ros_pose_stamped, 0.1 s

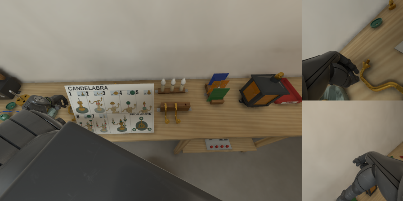R 482 -296 1479, 40 75 -52, 89 -45 3, 81, tips 13 -10 103, 18 89 104, 3 90 105, -11 90 102, -24 88 86. L 254 685 850, 1 1 -100, -89 -46 -2, 3, tips 13 -32 104, 20 -47 106, 5 -47 105, -8 -34 52, -18 -33 47. Base. Head 26 57. Camera 115 30 1540, 49 23 -84, 43 -90 0
right_pose: {position: {x: 0.4822, y: -0.2959, z: 1.4790}, orientation: {x: -0.740, y: -0.461, z: -0.423, w: 0.246}}
right_gripper: {position: 0.0806}
right_thumb: {thumb_x: 0.0125, thumb_y: -0.0103, thumb_z: 0.1033}
right_index: {index_x: 0.0178, index_y: 0.0890, index_z: 0.1043}
right_middle: {middle_x: 0.0033, middle_y: 0.0896, middle_z: 0.1053}
right_ring: {ring_x: -0.0106, ring_y: 0.0899, ring_z: 0.1022}
right_little: {little_x: -0.0236, little_y: 0.0879, little_z: 0.0858}
left_pose: {position: {x: 0.2535, y: 0.6854, z: 0.8498}, orientation: {x: -0.854, y: 0.520, z: -0.002, w: 0.010}}
left_gripper: {position: 0.0027}
left_thumb: {thumb_x: 0.0129, thumb_y: -0.0319, thumb_z: 0.1044}
left_index: {index_x: 0.0204, index_y: -0.0472, index_z: 0.1055}
left_middle: {middle_x: 0.0053, middle_y: -0.0473, middle_z: 0.1052}
left_ring: {ring_x: -0.0080, ring_y: -0.0341, ring_z: 0.0519}
left_little: {little_x: -0.0179, little_y: -0.0331, little_z: 0.0473}
base: {forward: 0.0000, left: 0.0000, turn_left: 0.000}
head: {pan: 0.448, tilt: 0.999}

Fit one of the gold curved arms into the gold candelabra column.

right_pose: {position: {x: 0.4822, y: -0.2958, z: 1.4790}, orientation: {x: -0.740, y: -0.461, z: -0.423, w: 0.246}}
left_pose: {position: {x: 0.2536, y: 0.6854, z: 0.8498}, orientation: {x: -0.854, y: 0.520, z: -0.002, w: 0.010}}
left_gripper: {position: 0.0275}
left_thumb: {thumb_x: 0.0130, thumb_y: -0.0195, thumb_z: 0.1041}
left_index: {index_x: 0.0204, index_y: -0.0599, index_z: 0.1053}
left_middle: {middle_x: 0.0050, middle_y: -0.0596, middle_z: 0.1054}
left_ring: {ring_x: -0.0081, ring_y: -0.0332, ring_z: 0.0542}
left_little: {little_x: -0.0178, little_y: -0.0326, little_z: 0.0495}
